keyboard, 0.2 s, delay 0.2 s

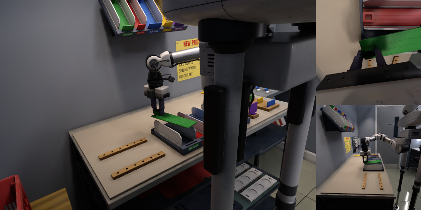R -31 360 863, 0 100 1, 72 0 -69, 34. Base. Camera 484, -3 36 93, 100 9 0

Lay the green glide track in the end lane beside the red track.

> d5 w1 e3 x33
